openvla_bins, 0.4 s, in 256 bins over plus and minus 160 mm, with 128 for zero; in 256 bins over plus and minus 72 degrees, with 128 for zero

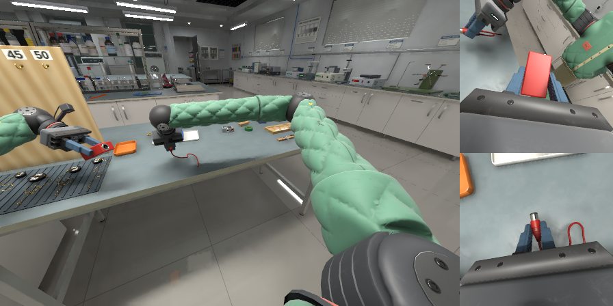R -275 -24 711, -21 47 86, 92 -20 34, 18. L -440 -11 503, 90 44 6, -7 28 -96, 45. Camera 419, 1 -86 -51

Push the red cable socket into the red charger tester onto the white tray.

117 118 83 134 96 111 0 128 128 128 128 128 128 80
